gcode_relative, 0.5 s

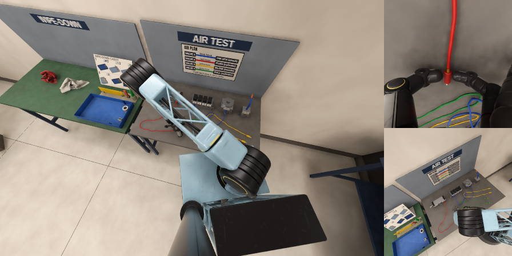R 535 223 6, 5 -22 -97, 100 -6 7, 16, tips 0 -22 158, 30 125 157, 0 17 160, -30 125 157. Camera 3 196 1093, 45 -6 -89, -13 -99 0

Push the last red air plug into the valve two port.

G91 G1 X-0.4 Y-0.4 Z12.2 A0.0 B0.0 C0.5 S2.3
M100 (thumb) 0.0 6.6 -2.2
M100 (index) 0.0 -1.4 0.4
M100 (middle) 0.0 -9.9 -4.4
M100 (ring) 0.0 -1.4 2.3
